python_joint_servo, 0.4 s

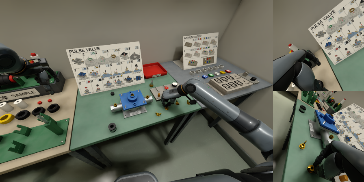R joints 7 63 -11 120 84 -69 -34, 486 -254 22, 1 0 -100, 42 91 0, 0, tips 15 39 123, 24 51 124, 6 44 68, -13 41 60. L joints 70 106 -58 113 -96 66 -134, 521 327 235, 0 0 -100, -97 -26 0, 46, tips 17 -4 124, 27 -89 125, 6 -44 75, -13 -40 66. Torso joints 628. Base. Head -8 45. Camera 131 -11 536, 70 -10 -71, -14 -99 0
right.servo_j([0.115, 1.091, -0.187, 2.098, 1.465, -1.197, -0.586])
right.gripper.move(0.000)
right.move_thumb(0.015, 0.039, 0.123)
right.move_index(0.024, 0.051, 0.124)
right.move_middle(0.006, 0.044, 0.068)
right.move_ring(-0.013, 0.041, 0.060)
left.servo_j([1.214, 1.858, -1.007, 1.979, -1.668, 1.155, -2.337])
left.gripper.move(0.046)
left.move_thumb(0.017, -0.004, 0.124)
left.move_index(0.027, -0.089, 0.125)
left.move_middle(0.006, -0.044, 0.075)
left.move_ring(-0.013, -0.040, 0.066)
torso.move(0.628)
base.move(0.000, 0.000, 0.000)
head.move(-0.139, 0.785)

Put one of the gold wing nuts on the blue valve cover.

right.servo_j([0.207, 1.095, -0.190, 2.117, 1.483, -1.245, -0.485])
right.move_thumb(0.018, 0.052, 0.119)
right.move_index(0.023, 0.040, 0.118)
right.move_middle(0.006, 0.044, 0.065)
right.move_ring(-0.013, 0.042, 0.057)
left.servo_j([1.214, 1.858, -1.008, 1.977, -1.668, 1.154, -2.338])
left.move_thumb(0.017, -0.003, 0.124)
left.move_index(0.028, -0.089, 0.125)
head.move(-0.140, 0.785)
